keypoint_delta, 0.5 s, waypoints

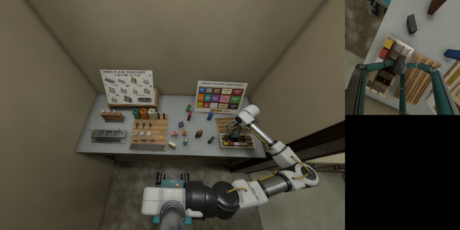R 466 974 407, 0 100 -1, 4 1 100, 39, tips 0 -38 200, 17 10 199, -17 11 199. Base. Camera 1099, -1 87 50, 100 1 0

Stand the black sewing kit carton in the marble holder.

R495482500501501504500501495t500504500i500500500m499499501 B500500500
